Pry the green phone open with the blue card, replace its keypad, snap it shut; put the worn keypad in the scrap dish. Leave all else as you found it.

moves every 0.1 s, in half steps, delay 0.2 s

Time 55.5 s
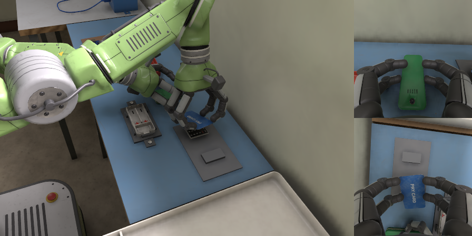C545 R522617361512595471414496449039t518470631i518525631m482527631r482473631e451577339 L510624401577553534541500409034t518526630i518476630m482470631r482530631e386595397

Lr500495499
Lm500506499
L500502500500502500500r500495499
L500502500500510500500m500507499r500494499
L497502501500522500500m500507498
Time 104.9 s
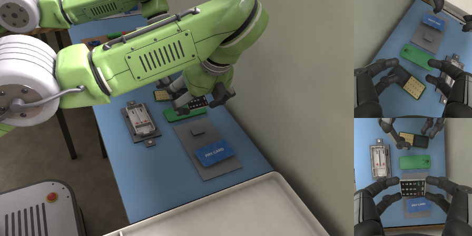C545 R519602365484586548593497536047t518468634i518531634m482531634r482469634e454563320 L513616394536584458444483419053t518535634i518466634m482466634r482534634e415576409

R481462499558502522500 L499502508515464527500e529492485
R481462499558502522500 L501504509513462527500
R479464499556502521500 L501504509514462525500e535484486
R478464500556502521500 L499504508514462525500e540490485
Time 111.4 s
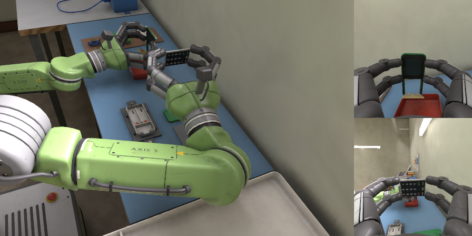C545 R508576367472480594596500529047t518469634i518531634m482532634r482469634e449577310 L491603428585483551553531421039t518528630i518472631m482472631r482528631e361621402

hold
L500500500497500501500
L504498495491500512500
L508498490487500523500
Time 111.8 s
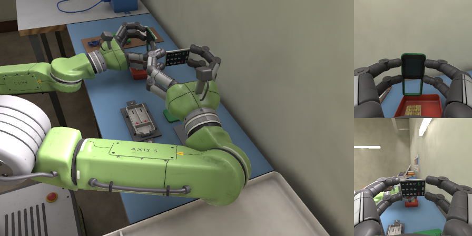C545 R508576367472479594596500529047t519468634i518531634m482531633r482469634e449578310 L491603428585483551553531421039t518528630i518472631m482472631r482528631e361621402

L513498483480500535500
L516498480473500543500
L518496475469502548500
L521500474468502550500
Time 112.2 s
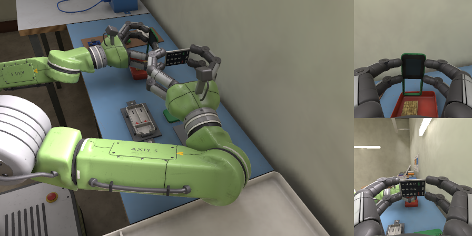C545 R507576367472479594596500529047t518468634i518531634m482531633r482469634e449578310 L493604426585506552548531418039t518528630i518472631m482472631r482528631e366616402

L523504472468500550500
L523508472466498551500
Rr500502499 L526512471466496551500
L526518471464494549500
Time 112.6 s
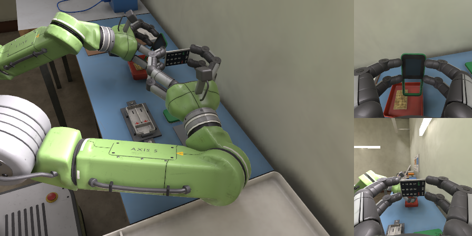C545 R508576367472479594596500529047t518468634i518531634m482531633r482469634e449578310 L498606420576546546537527411039t518528630i518472631m482472631r482528631e384607400

L526524471464492549500
L528528472464492549500
L530530473463490546500
L530534473463490546500
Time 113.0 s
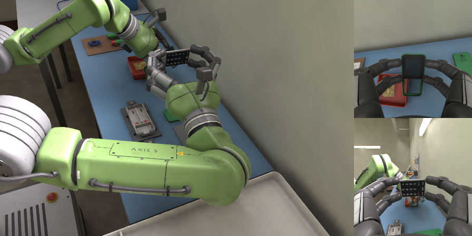C545 R508576367472479594596500529047t518468634i518531634m482531633r482469633e449578310 L504611413551580533534517407039t518528630i518472631m482472631r482528631e406593399

L527534474467490543500
Ri500498499 L524532475471492538500
L520530480475492533500
L515528484480494525500
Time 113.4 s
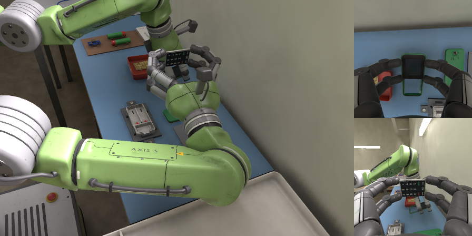C545 R508576367472479594596500529047t519468634i518531634m482531633r482469633e449578310 L510620406515598511538504408039t518528630i518472631m482472631r482528631e425577401

L508530490486496514500
L504530495491498507500
L499528497
L498522499
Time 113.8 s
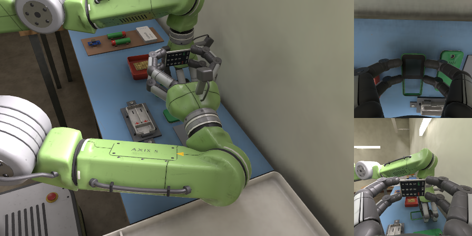C545 R508576366472479594596500529047t518468634i518531634m482531633r482469633e449577310 L512627403501600500541500409039t518528630i518472631m482472631r482528631e434570402

L497514501
hold
hold
hold
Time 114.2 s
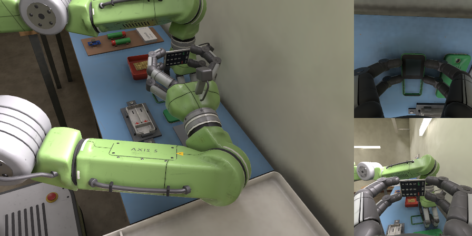C545 R507576366472479594596500529047t518468634i518531634m482531633r482469633e449577310 L513630403501600500541499409040t518528630i518472631m482472631r482528631e434572402

L497500501t500498499i500503499m500502499r500497499
Lt500501500i500500501m500500501r500500501
L497498501i500499500m500499500r500501500
Rr500502500 L496496500t500502500i500498500m500498500r500502500
L496494500t500503500i500497500m500497500r500503500
Lt500504502i500495501m500496501r500504501
L497494501
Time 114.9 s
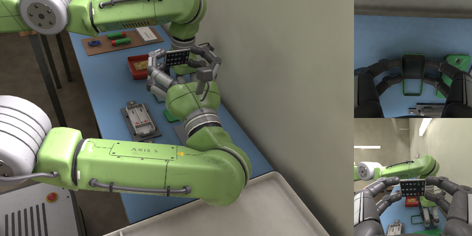C545 R508576367472479594596500529047t519468634i518531634m482531633r482469634e449578310 L512630403501600500541499409043t518529630i518470631m482470631r482530631e434571402

L497492501
L497484501i500499500
L498476499498500499500
L496454494492500499500
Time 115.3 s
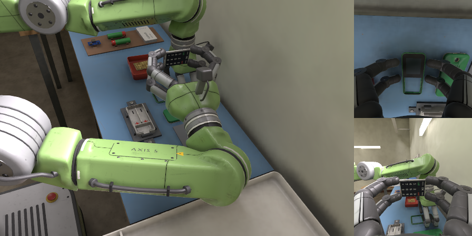C545 R508576366472479594596500529047t519468634i518531634m482531633r482469634e449577310 L512628403501600500541499409050t518532632i518467632m482468632r482533632e434571402

L493434491482502495500
L491426479468504488500
L486430469453504482500e468494528
L483432466446504479500e466506532
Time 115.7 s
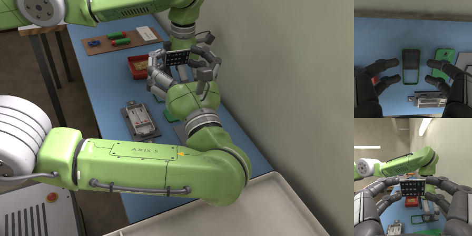C545 R508576366472479594596500529047t519468634i518531634m482531633r482469634e449577310 L512618401504599491540490409050t518532632i518467632m482467632r482533632e432565405

L484432464443506481500
L486434463443506481500
L486434463443506481500
L486434463441506480500
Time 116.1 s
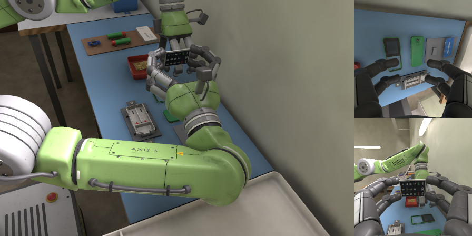C545 R508576367472479594596500529047t519468634i518531634m482531633r482469634e449577310 L509601391518584449531446422050t518532632i518467632m482467632r482533632e424566411

L486434463442506478500
L486438463444506479500
L486442463447504482500
L489450466454504485500
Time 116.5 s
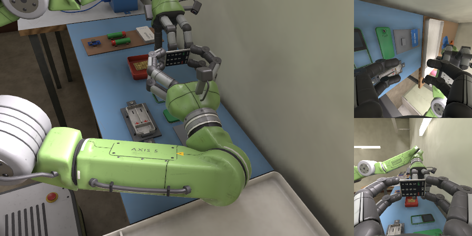C545 R508576367472479594596500529047t519468634i518531634m482531633r482469634e449577310 L507586382526554420517416449050t518532632i518467632m482467632r482533632e417570414

L491458473461504485500
Re500500500 L493468480470504489500e496524500
L494478487479502494500
L497486492487502495500
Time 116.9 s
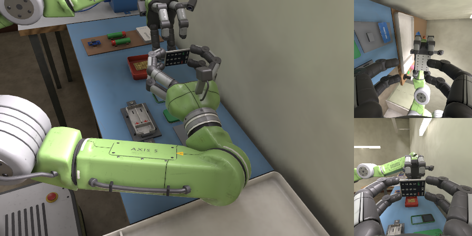C545 R508576367472479594596500529047t518468634i518531634m482531633r482469634e449577310 L506577376528528408508404473050t518532632i518467632m482467632r482533632e414575414

L496494499494500498500
hold
Rt500502499
L499500497t500498499i500502499m500502499r500498499
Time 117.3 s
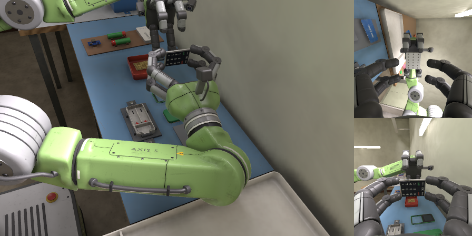C545 R508576367472479594596500529047t519468634i518531634m482531633r482469634e449577310 L505575374528520406505402480050t518532632i518467632m482467632r482533632e414576414

L502502484502500501500i500504499m500503499r500497499
L504504472502498501500t500499499i500502499m500501499r500498499
L505506470503498499500i500502500m500502500r500498500
L506506472503498499500i500500499m500500499r500500499
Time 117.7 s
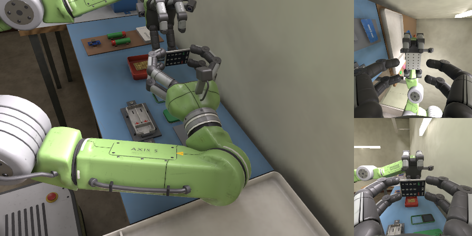C545 R508576367472479594596500529047t518469634i518531634m482531633r482469634e449577310 L506575372528521406506402480046t518531631i518469631m482469631r482531631e414576412

L506502479
L503502482m500499500
L502502484
L502504488
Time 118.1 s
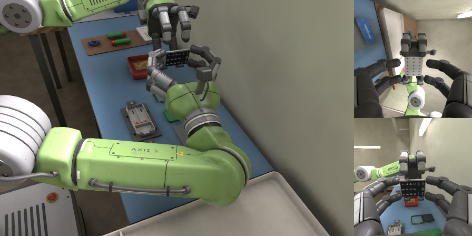C545 R508576366472479594596500529047t518469634i518531634m482531633r482469634e449577310 L508576366529522407506403478046t518531631i518470630m482470630r482530631e415577410

L500500494
hold
hold
hold
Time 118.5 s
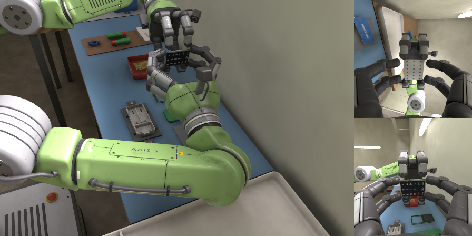C545 R508576367472479594596500529047t518469634i518531634m482531633r482469634e449577310 L509577364529522407506403478046t518531631i518469630m482469631r482531630e415577410

hold
Lt500499500i500502500m500503500r500497500
Lt500493500i500505500m500505500r500495500
Lm500505500
Li500505500m500505500r500495500
Lt500497500i500505500m500505500r500495500
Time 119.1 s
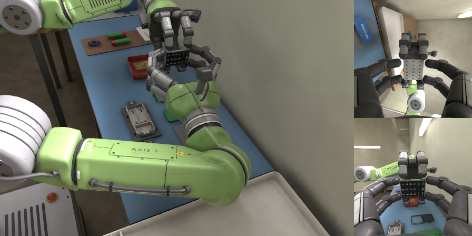C545 R508576367472479594596500529047t518469634i518531634m482531633r482469634e449577310 L509577364529522407506403478036t518525631i518473630m482474631r482526630e415577410

Lt500501500i500505500m500505500r500495500
Rt500501500 Lt500501499i500501499m500502499r500499499
Lt500500498i500502498m500503498r500497498
Lt500500499i500501499m500502498
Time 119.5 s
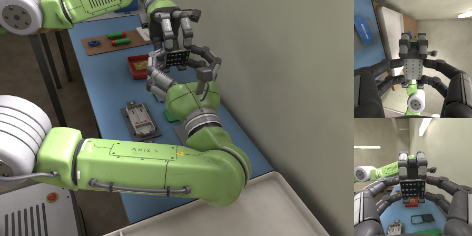C545 R508576366472479594596500529047t518468634i518531634m482531633r482469634e449577310 L509577364529522407506403478034t518526631i518476630m482476631r482525631e415577410

Li500502500m500503499
Li500501500m500502499r500497499
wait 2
Rt500501500i500499500m500499500r500501500
Rt500501500i500499500m500499500r500501500
Rt500499502i500501502m500501502r500499502
Ri500502503m500502503r500498503
Rt500497503i500503504m500502504r500497504
Rt500496504i500503504m500503504r500497504
Rt500497503i500503502m500503502r500497502
Rt500498501
Ri500502500m500502500r500498500
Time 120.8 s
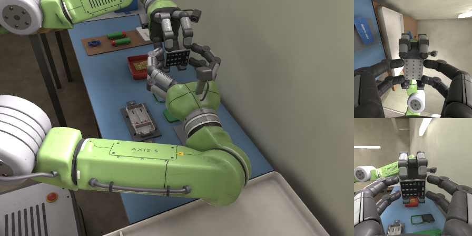C545 R508576367472479594596500529056t519464639i518536639m482536639r482464639e449577310 L509577364529522407506403478033t518526630i518476630m482476630r482525630e415577410

Rt500498500
hold
Rt500499500i500501500
Rr500499500
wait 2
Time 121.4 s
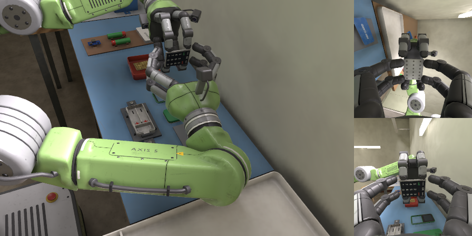C545 R508576367472479594596500529060t519462639i518538639m482537639r482462639e449577310 L509577364529522407506403478033t518526630i518476630m482476630r482525630e415577410

L492496514
L488494525
L488500532507500503500
L490508533515498506500
R500502494494502498500e499506497 L491518531524498509500
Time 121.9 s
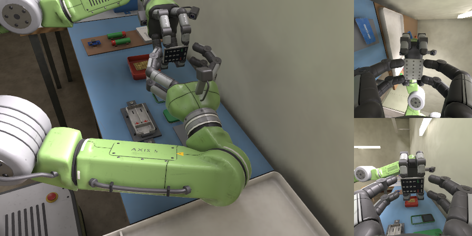C545 R508576367472479594596500529060t519462639i518538639m482537639r482462639e449577310 L507577369529524408507403477033t518526630i518476630m482476630r482525630e414576411

R502508488488506498500e496508494 L491530531531498514500
R505510482482508497500 L492538533540498517500
R506512479477508498500 L491542535549496518500
R508518473472510496500 L491548535550496519500
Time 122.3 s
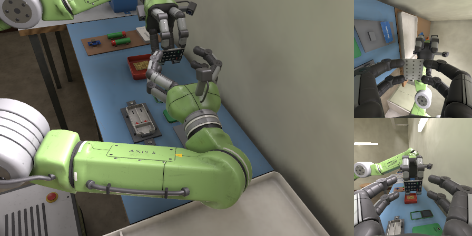C545 R509579364476490596597501525060t519462639i518538639m482537639r482462639e447578309 L506585377527551418518414452033t518526630i518476630m482476630r482525630e415573412

R509520471468512494500 L491548535550496519500
R509520469466512494500 L491550535552496520500
R509522469465512495500 L491548535552496520500
R509522469465512495500 L493548536550496519500
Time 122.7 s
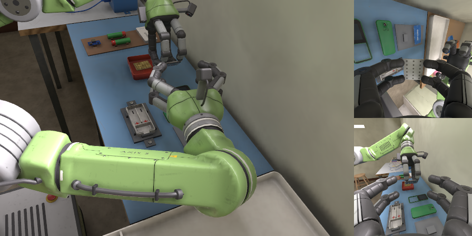C545 R511583358483510598599503517060t519462639i518538639m482537639r482462639e445576307 L504596384521578441529437428033t518526630i518476630m482476630r482525630e418568410

R509522469465512495500 L493550536550496519500t500499500i500502499m500503499r500496499
R509520471467512496500 L492550533550496519500
R509518476470510495500 L492550531547496518500
R506516479472510496500e501502498 L494552528541498516500e522516476
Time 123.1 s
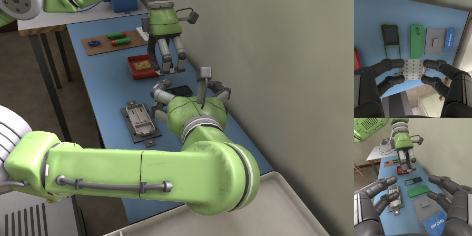C545 R514590351493537593600503506060t519462639i518538639m482537639r482462639e443577305 L503608394507597478538477411033t518526630i518476630m482476630r482525631e422565405

R505514481476508495500 L494556521534498513500r500496498
R504512484480508497500 L495556513521498506500
R502510488484506498500 L495556507
R502506490486504497500 L495548502502500501500i500501500r500497499
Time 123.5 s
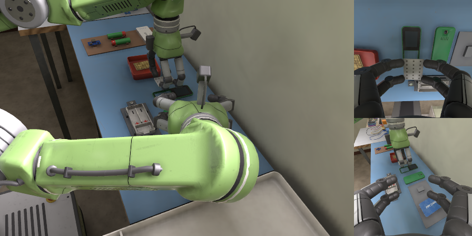C545 R516593347499551586600501500060t519462639i518538639m482537639r482462639e442578305 L502619398500600498541498409033t518526630i518476630m482476630r482525631e426569401

R500504494490504498500 L497534501
R499502497 L498518499
R498500499498500499500 Li500501499m500502499
hold
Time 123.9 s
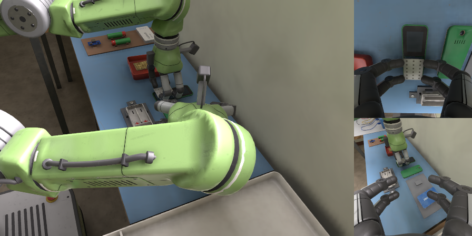C545 R517595345502557582600500498060t519462639i518538639m482537639r482462639e442578306 L502627398499600499541499409033t518526630i518476630m482476630r482525631e425573400

hold
L497504501
L499508502501500498500
hold
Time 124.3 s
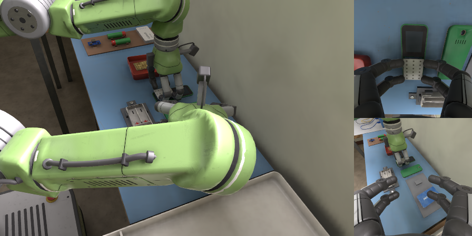C545 R517595345502557582600500498060t519462639i518538639m482537639r482462639e442578306 L502628398499600499541499409033t518525630i518476630m482476630r482525631e425574400

L497500501
hold
hold
L497500501498500499500
L497502501
